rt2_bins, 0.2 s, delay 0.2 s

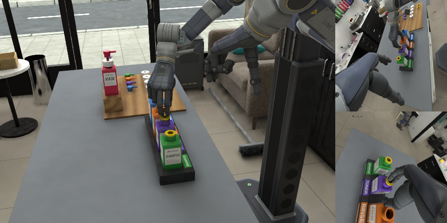R 462 162 163, 0 0 -100, 48 88 0, 46, tips 15 16 124, 24 77 125, 7 78 125, -10 41 64, -22 40 58. L 381 447 351, 0 0 -100, -48 87 0, 96, tips 15 12 123, 23 -106 124, 6 -106 125, -10 -40 66, -21 -39 60. Base. Camera 683 1043 627, -22 -86 -46, -96 26 -3

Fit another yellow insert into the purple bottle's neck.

0 128 127 124 128 128 128 132 128 128 128 128 128 128 128 128 128 128 128 129 127 127 128 128 128 128 128 128 128 0 128 128 128 128 128 128 128 128 128 128 128 128 128 128 128 128 128 128
